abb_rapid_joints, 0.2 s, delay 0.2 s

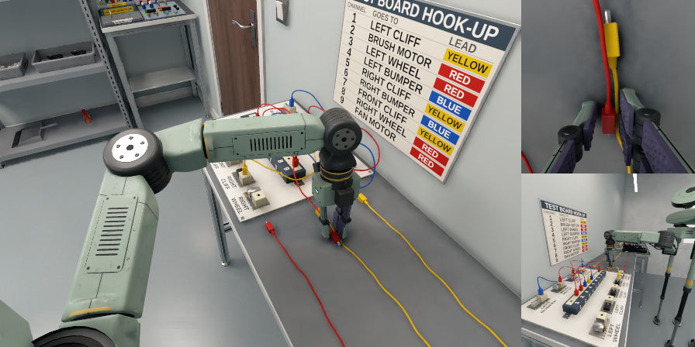R joints -59 106 88 94 66 89 -104, 733 61 23, -5 -13 -99, 93 -38 0, 22. Torso joints 586. Base. Camera 337 -190 593, 46 59 -66, 77 -64 -4
MoveAbsJ [-58.8,105.5,87.8,94.5,66.3,88.8,-103.9], vmax, fine, tool0;
g_MoveTo 22.0;
Set_torso [585.7];
Set_base [0.0,0.0,0.0];

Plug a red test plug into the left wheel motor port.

MoveAbsJ [-58.9,105.5,87.9,94.6,66.3,88.8,-103.9], vmax, fine, tool0;
g_MoveTo 0.0;
